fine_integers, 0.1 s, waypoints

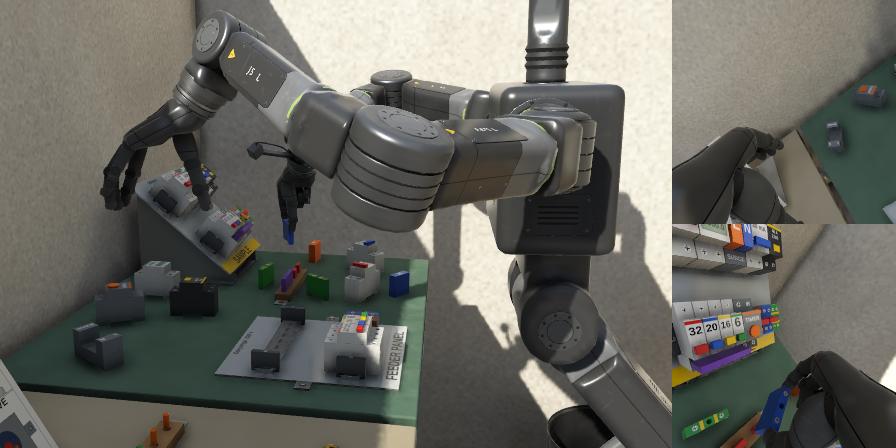R 484 -250 130, 0 0 -100, 44 -90 0, 31, tips 15 15 124, 15 79 125, 6 43 66, -10 41 59, -21 40 53. L 524 295 284, 0 0 -100, -100 0 0, 96, tips 15 12 123, 21 -106 124, 4 -106 125, -13 -107 122, -28 -104 102. Base. Camera 160 1099 458, 16 -96 -23, -99 -16 1
48421,-25024,12993,30566,7163,39,3114,1505,1486,12420,1471,7858,12528,645,4344,6618,-958,4055,5894,-2117,3981,5321,52365,29512,28405,22212,-22192,-36,9600,1509,1199,12309,2108,-10566,12423,400,-10621,12530,-1252,-10688,12155,-2813,-10438,10221,0,0,0

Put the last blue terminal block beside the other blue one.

44929,-19798,13097,29740,10060,26,1616,1597,3025,12214,1614,6371,12335,644,4342,6463,-964,4136,5732,-2105,4053,5228,52398,29536,28411,22220,-22203,-23,9600,1509,1198,12309,2108,-10566,12423,400,-10620,12530,-1252,-10688,12155,-2813,-10438,10221,-13,9,2
